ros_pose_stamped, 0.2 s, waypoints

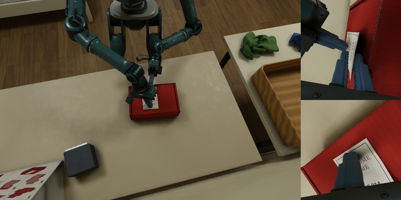R 601 88 95, 31 30 -90, -30 -87 -39, 0. L 504 90 98, 96 -19 -23, -22 4 -97, 10. Base. Camera 905 71 896, -38 2 -92, 2 100 1
right_pose: {position: {x: 0.6012, y: 0.0877, z: 0.0948}, orientation: {x: -0.959, y: 0.179, z: -0.128, w: 0.180}}
right_gripper: {position: 0.0000}
left_pose: {position: {x: 0.5036, y: 0.0902, z: 0.0978}, orientation: {x: -0.499, y: 0.603, z: -0.483, w: 0.392}}
left_gripper: {position: 0.0101}
base: {forward: 0.0000, left: 0.0000, turn_left: 0.000}

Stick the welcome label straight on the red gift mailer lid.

right_pose: {position: {x: 0.6013, y: 0.0878, z: 0.0905}, orientation: {x: -0.959, y: 0.179, z: -0.127, w: 0.178}}
left_pose: {position: {x: 0.4536, y: 0.0912, z: 0.0978}, orientation: {x: -0.499, y: 0.604, z: -0.484, w: 0.389}}
left_gripper: {position: 0.0001}
base: {forward: 0.0002, left: -0.0001, turn_left: 0.000}
